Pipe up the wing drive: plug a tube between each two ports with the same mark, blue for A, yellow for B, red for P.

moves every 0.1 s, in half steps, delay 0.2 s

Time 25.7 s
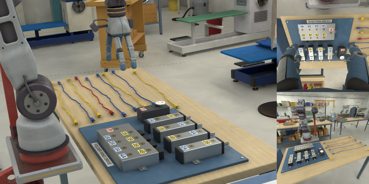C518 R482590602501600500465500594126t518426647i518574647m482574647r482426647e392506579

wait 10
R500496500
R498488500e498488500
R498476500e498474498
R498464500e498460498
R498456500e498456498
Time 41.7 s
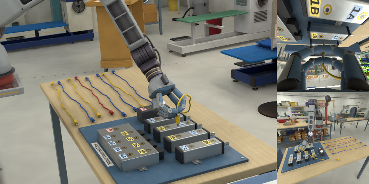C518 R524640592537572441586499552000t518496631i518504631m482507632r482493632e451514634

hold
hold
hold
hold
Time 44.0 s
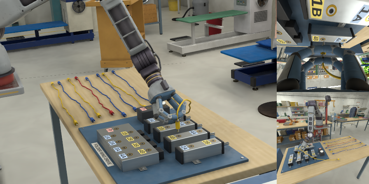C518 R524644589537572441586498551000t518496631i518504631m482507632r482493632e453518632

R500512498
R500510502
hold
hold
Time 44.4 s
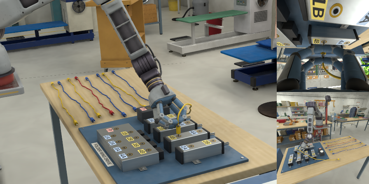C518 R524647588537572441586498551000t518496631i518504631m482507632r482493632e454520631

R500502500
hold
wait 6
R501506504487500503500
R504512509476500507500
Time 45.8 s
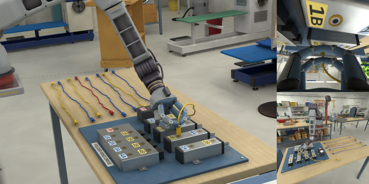C518 R524649589535566433586507551000t518496631i518504631m482507631r482493631e456525635

R499530496m500464464
R502522492m500464465r500537464
R499510496
R498498500r500537465
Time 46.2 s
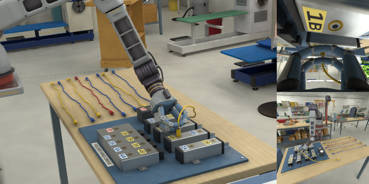C518 R525651589535565432586506551000t518496631i518504631m482507630r482492631e457527636

R498494502
R498494500502500502500m500464464r500536463
R500496498m500464463
Rr500536462
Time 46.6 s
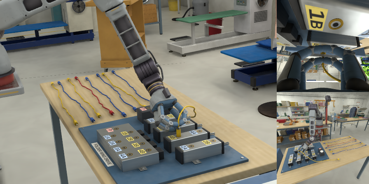C518 R524650590534566433586507551000t518496631i518504631m482507632r482493632e457526636

hold
hold
hold
hold
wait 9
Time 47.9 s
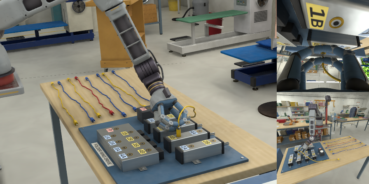C518 R524650589534566433586507551000t518496631i518504631m482507632r482493632e457525635

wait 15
Rt500523477
R500500500t500516484i500473474m500472474r500529473
Rt500499496i500495492m500493491r500507491
Rt500484500i500516499m500514498r500487498
Rt500482503i500520501m500518500r500482499
Rt500485503m500520502r500480501
Rt500494500m500509501r500491501
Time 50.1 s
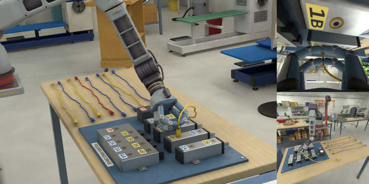C518 R524650589534566433586507551008t518486630i518510629m482512629r482488629e457526635

Rm500502500r500498500
hold
Rr500501500
Rm500499500
R500502500
R498500502
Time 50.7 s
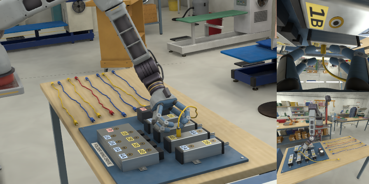C518 R524650589534566433586507551031t518476631i518523631m482525631r482475630e457525635

R489488512
R477472524
R459454539
R447440550
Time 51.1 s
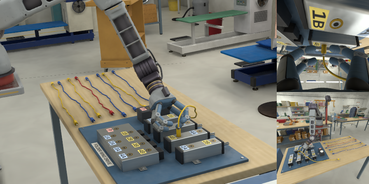C518 R523648591534566433586507551031t518476631i518523631m482524631r482476630e456525636

R433432560502500502500
R426434562505502505500
R449452571516506511500
R485476583527510518500
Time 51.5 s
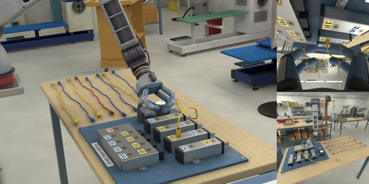C518 R511636602534567434586507551031t518476631i518524631m482524631r482476630e450511643

R510490590532512521500
R520494592535512519500
R524494591535510519500
R527496589537510520500
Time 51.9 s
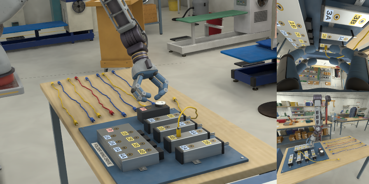C518 R508631621520583448588508546031t518476631i518524631m482524631r482476630e443500650

R529494596541512521500
R532496603545512521500
R537494616549512522500
R540494625553514521500
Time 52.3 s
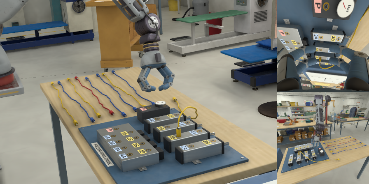C518 R513630639506594468590509542031t518476631i518524631m482524631r482476630e444501652

R541494629555516520500
R541498627558516518500
R541510619556514516500
R539526610554514513500
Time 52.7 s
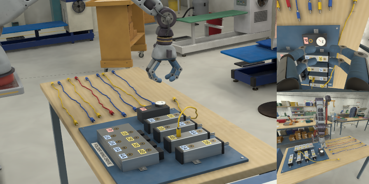C518 R520629665491600503593508536031t518476631i518524631m482524631r482476630e449509654

R533542597549512510500
R530554584543512509500
R524560570537510508500
R522564562534510505500
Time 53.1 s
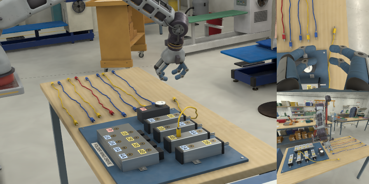C518 R527634688484591538595504530031t518476631i518524631m482524631r482476630e456525655

R520566553530508504500
R517566548526508503500
R515564544524508503500
R514558542524506503500
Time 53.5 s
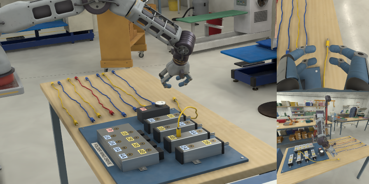C518 R531646701483580558597502525031t518476631i518524631m482524631r482476630e461544656

R512548533518504502500
R509534524514504501500
R505516513
hold
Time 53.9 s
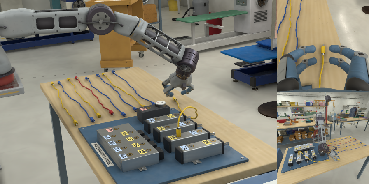C518 R534657710484571569598500522031t518476631i518524631m482524631r482476630e463563657

hold
hold
hold
hold
R495510503502510500500t500503500i500497500m500497500r500503500
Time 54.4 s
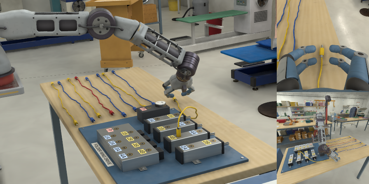C518 R534658711485569571598500521031t518476631i518524631m482524631r482476630e463567657

R489518506502518502500t500505500i500495500m500495500r500505500
R489522504i500495500m500495500r500505500
R496522501t500503500i500495500m500495500r500505500
R500522500t500502500i500495500m500495500r500505500
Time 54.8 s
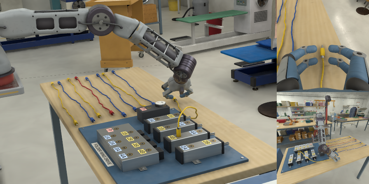C518 R533661712490568573599501513023t518481631i518520631m482520631r482480630e463563657

R500518500t500502500i500495500m500495500r500505500
R500514500t500503500i500495500m500495500r500505500
R500510500t500504500i500495500m500495500r500505500
Rt500504500i500495500m500495500r500505500
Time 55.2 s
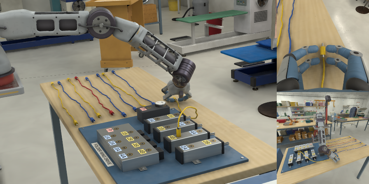C518 R533665711490568572599501513015t518483631i518514631m482514631r482485630e463567657

Rt500504500i500495500m500495500r500505500
Rt500504500i500495500m500495500r500505500
Rt500504500i500495500m500495500r500505500
Rt500505500i500495500m500494500r500505500
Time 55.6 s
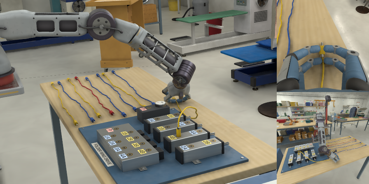C518 R533666711490568572599501513005t518488631i518509631m482509631r482490631e463568657

Rt500505499i500495499m500494499r500506499
Rt500505499i500495499m500498498r500502498
Rt500505499i500495499m500498498r500502498
R500500500t500505499
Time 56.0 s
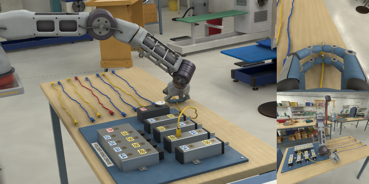C518 R533665711490568572599501513000t518492631i518505631m482508633r482492633e463568657

R500490500t500506499
R500476498t500507498
R500450498t500508494i500487491m500488493r500511493
R500430492t500516486i500474479m500476482r500524482
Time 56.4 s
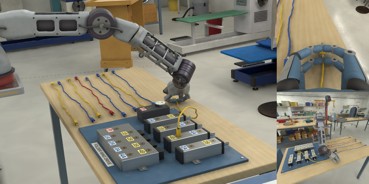C518 R533663711490568572599501513000t518494633i518506633m482508632r482491632e463565657

R495412466496500497500t500523477i500465464m500467468r500533469
R489406434493500494500t500525475i500463460m500465464r500535464
R484406409491498494500r500535465
R482416398491496496500i500464462
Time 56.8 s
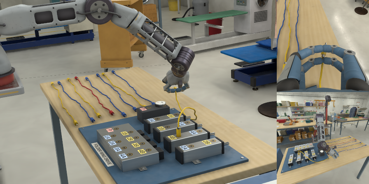C518 R532650707491569571599499513000t518496631i518505632m482507631r482492631e462553655

R481422392489496496500m500465465
R482422390489496494500
R482422390489496494500
R482422388489496494500
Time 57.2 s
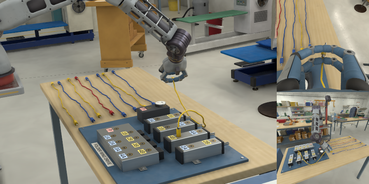C518 R529632686493575566599496514000t518496631i518504631m482507631r482492631e459530645

R482420390489498494500
R482420390489498496500
R481422392489496496500
R484422390489496496500
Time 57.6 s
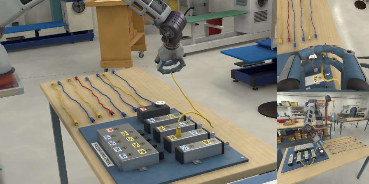C518 R525616663496579561598492516000t518496631i518504631m482507631r482492631e451514635

R482424390489496494500
R482424388489496494500
R482428388487496493500
R483430386487496495500
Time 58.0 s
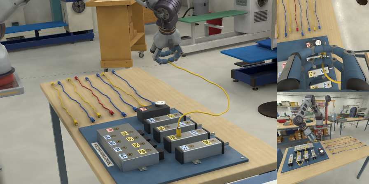C518 R521600640498584554597489520000t518496631i518504631m482507631r482492631e443502625

R481436384489496496500
R482438380489496494500
R482442380487498493500
R482444380487496493500
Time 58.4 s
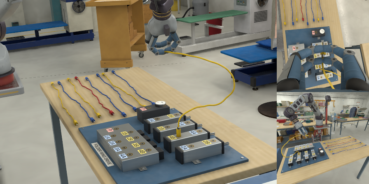C518 R517585612501589546596486524000t518496631i518504631m482507631r482492631e434494615

R480448378487496495500
R481450376487496495500
R481450376487496495500
R481454376487496493500
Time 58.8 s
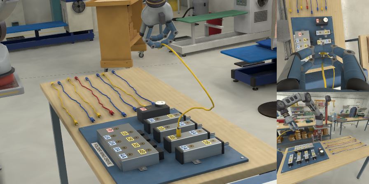C518 R513575590504592539595485527000t518496631i518504631m482507631r482492631e430493608

R481456376487496493500
R479464381483496492500
R477504401475496491500
R474552429466496487500
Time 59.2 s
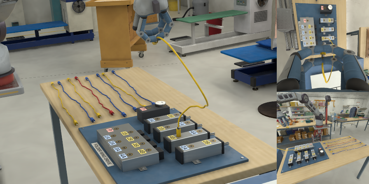C518 R509565564507595531594483531000t518496631i518504631m482507631r482492631e427495599

R477596475462496486500
R483620513460496486500
R486632536460496486500
R484634538462498486500
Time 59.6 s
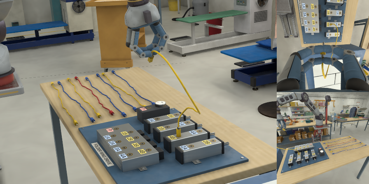C518 R505578552515598509591483537000t518496631i518504631m482507631r482492631e421491598

R485628536464498488500
R485620534464498488500
R488592528471498490500
R492562521479498492500
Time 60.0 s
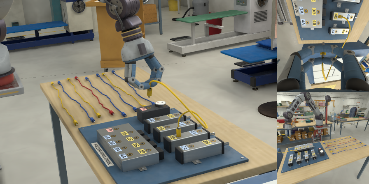C518 R502604558523596483589486543000t518496631i518504631m482507631r482492631e421487606

R495544513483500494500
R495542513485500495500
R494538511486500497500
R496532509489500496500
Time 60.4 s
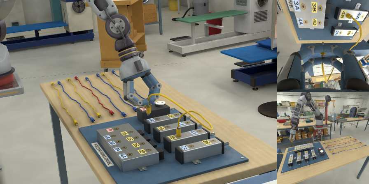C518 R501618562529590468588488546000t518496631i518504631m482507631r482492631e427490609

R496530509489500496500
R496528507489498496500
R498528510488498498500
R498530510487500495500
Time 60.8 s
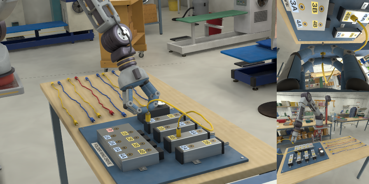C518 R500624564531587462587489547000t518496631i518504631m482507631r482492631e430492610

R495542513483500494500
R492552517477500493500
R494562521475498493500
R493564523473498490500
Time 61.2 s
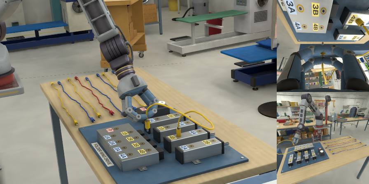C518 R499632566534582454587492549000t518496631i518504631m482507631r482492631e434496612

R494556519477498491500
R497542516481500494500
R497522505
R499510504496500499500
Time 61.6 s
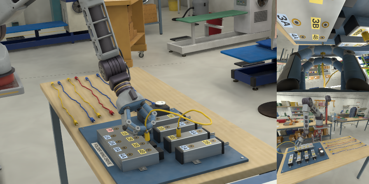C518 R497644570539570440586496551000t518496631i518504631m482506631r482492631e446510616

hold
hold
hold
hold
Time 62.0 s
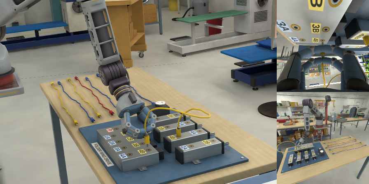C518 R497646570539569439586497551000t518496631i518504631m482506631r482492631e447512617

hold
hold
hold
hold
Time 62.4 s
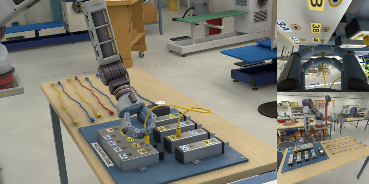C518 R497645570539569439586497551000t518496631i518504631m482506631r482492631e447512617

hold
hold
hold
hold
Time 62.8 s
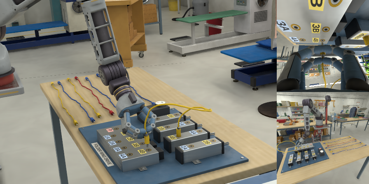C518 R497645570539569439586497551000t518496631i518504631m482506631r482492631e447512617

hold
hold
hold
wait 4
R501506496
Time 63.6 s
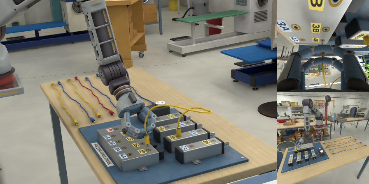C518 R497645570539569439586497551000t518496631i518504631m482506631r482492631e447512617

R503512495
R505514495
R505512497
R502512498
R500510500
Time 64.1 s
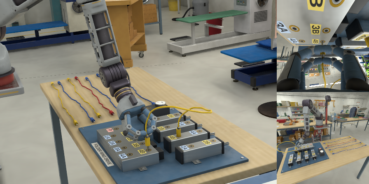C518 R498647569539569439586497551000t518496631i518504631m482506631r482492631e447513616

R498506502
hold
hold
R500504500
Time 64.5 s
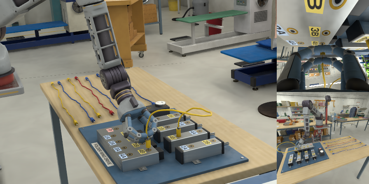C518 R498649569539569439586497551000t518496631i518504631m482507631r482492631e448515616

hold
R500504500500500500500
hold
hold
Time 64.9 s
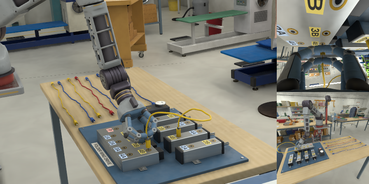C518 R498649569539569438586497551000t518496631i518504631m482507631r482492631e448515616

hold
hold
hold
R500514500502500502500
R500526498504500503500
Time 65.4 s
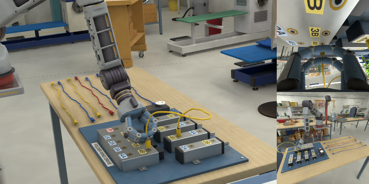C518 R498649569539568438586497551000t518496631i518504631m482507631r482492631e448515616

R500534498505500503500
R498534498505500503500
R501526496m500466466
R501522494m500466467r500536467
